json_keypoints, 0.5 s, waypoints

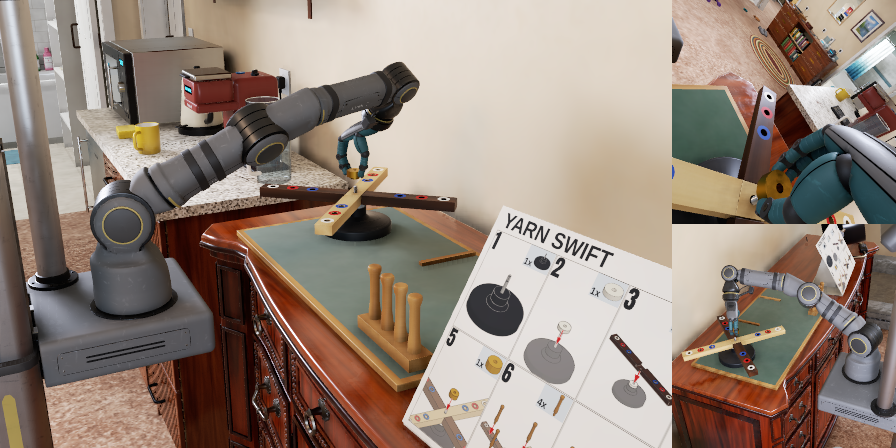R 543 116 142, 0 0 -100, -38 92 0, 25, tips 13 19 104, 18 56 105, 3 57 105. Base. Camera -118 -1275 565, 38 86 -33, 91 -41 -2
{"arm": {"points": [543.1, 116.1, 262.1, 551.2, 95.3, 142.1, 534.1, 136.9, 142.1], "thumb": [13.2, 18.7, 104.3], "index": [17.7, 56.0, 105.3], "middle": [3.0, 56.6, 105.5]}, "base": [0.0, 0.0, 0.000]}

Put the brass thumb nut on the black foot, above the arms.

{"arm": {"points": [548.6, 118.7, 253.8, 554.0, 104.7, 133.7, 542.3, 132.7, 133.8], "thumb": [14.0, 33.6, 101.0], "index": [16.9, 46.5, 102.7], "middle": [4.0, 49.6, 102.5]}}
